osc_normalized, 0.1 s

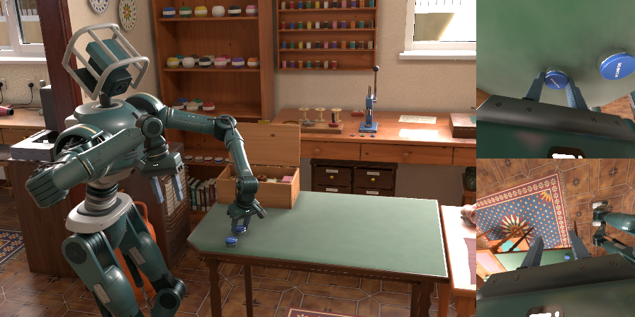R 377 -323 1132, 18 1 -98, -98 0 -18, 49. L 434 137 803, -26 22 -94, -64 -77 -1, 41. Base. Camera 959 -1574 1740, -27 90 -35, 96 27 -5

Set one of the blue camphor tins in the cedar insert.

[0.000, 0.000, 0.000, 0.000, 0.000, 0.000, 0.10, -0.005, 0.012, 0.074, 0.000, 0.000, 0.000, 0.34, 0.000, 0.000, 0.000]
